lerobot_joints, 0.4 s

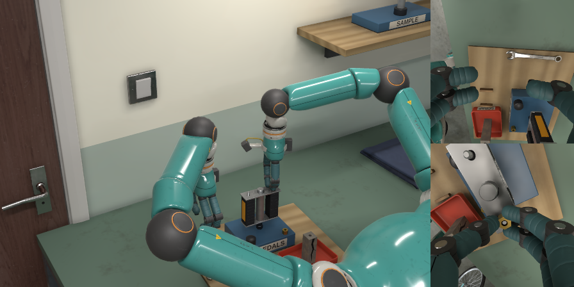R joints 156 49 -106 92 132 -82 102, 470 -35 1055, -1 0 -100, 79 -61 -1, 2, tips 0 -11 145, 12 8 146, -12 8 146. L joints 153 82 -99 107 -57 97 40, 438 233 1082, 0 1 -100, 97 -26 0, 46, tips 0 32 129, 12 -31 131, -12 -31 131. Torso joints 386. Base. Camera -500 986 1962, 67 -57 -49, -65 -76 -1
{"right_j1.pos": 156.2, "right_j2.pos": 49.1, "right_j3.pos": -106.2, "right_j4.pos": 91.7, "right_j5.pos": 131.6, "right_j6.pos": -82.1, "right_j7.pos": 101.8, "right_grip.pos": 1, "right_thumb_x.pos": 0.0, "right_thumb_y.pos": -10.9, "right_thumb_z.pos": 144.9, "right_index_x.pos": 11.5, "right_index_y.pos": 7.8, "right_index_z.pos": 146.1, "right_middle_x.pos": -11.5, "right_middle_y.pos": 7.8, "right_middle_z.pos": 146.4, "left_j1.pos": 153.1, "left_j2.pos": 82.3, "left_j3.pos": -98.8, "left_j4.pos": 107.2, "left_j5.pos": -57.3, "left_j6.pos": 97.4, "left_j7.pos": 39.8, "left_grip.pos": 36, "left_thumb_x.pos": 0.0, "left_thumb_y.pos": 32.1, "left_thumb_z.pos": 129.2, "left_index_x.pos": 11.5, "left_index_y.pos": -30.9, "left_index_z.pos": 130.8, "left_middle_x.pos": -11.5, "left_middle_y.pos": -31.1, "left_middle_z.pos": 131.0, "t1.pos": 386.3, "forward.pos": 0.0, "left.pos": 0.0, "turn_left.pos": 0.0}

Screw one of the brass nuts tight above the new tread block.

{"right_j1.pos": 154.6, "right_j2.pos": 49.0, "right_j3.pos": -103.7, "right_j4.pos": 91.0, "right_j5.pos": 130.4, "right_j6.pos": -83.4, "right_j7.pos": 138.7, "right_grip.pos": 0, "right_thumb_x.pos": 0.0, "right_thumb_y.pos": 2.0, "right_thumb_z.pos": 138.9, "right_index_x.pos": 11.5, "right_index_y.pos": -1.7, "right_index_z.pos": 142.1, "right_middle_x.pos": -11.5, "right_middle_y.pos": -2.7, "right_middle_z.pos": 142.1, "left_j1.pos": 153.1, "left_j2.pos": 82.3, "left_j3.pos": -98.8, "left_j4.pos": 107.3, "left_j5.pos": -57.3, "left_j6.pos": 97.4, "left_j7.pos": 39.8, "left_grip.pos": 37, "left_thumb_x.pos": 0.0, "left_thumb_y.pos": 32.4, "left_thumb_z.pos": 130.1, "left_index_x.pos": 11.5, "left_index_y.pos": -31.0, "left_index_z.pos": 130.7, "left_middle_x.pos": -11.5, "left_middle_y.pos": -31.2, "left_middle_z.pos": 130.9, "t1.pos": 386.1, "forward.pos": -0.1, "left.pos": 0.0, "turn_left.pos": 0.0}
